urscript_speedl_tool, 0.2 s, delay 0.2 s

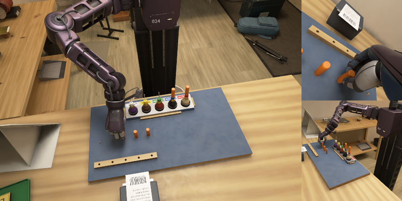R -144 649 325, 0 100 -2, -7 -2 -100, 7, tips 13 29 104, 20 50 105, 5 47 105, -8 34 53, -18 33 48. Base. Camera 719, -5 81 59, 100 6 0

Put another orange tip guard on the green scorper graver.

speedl(in_tool([0.103, -0.107, -0.153, -0.01, 0.01, -0.03]), a=5)
rq_move(255)
set_thumb([0.000, 0.000, 0.000])
set_index([0.000, 0.000, 0.000])
set_middle([0.000, 0.000, 0.000])
set_ring([0.000, 0.005, -0.004])
set_little([-0.001, 0.005, -0.009])
set_base([0.000, 0.000, 0.00])
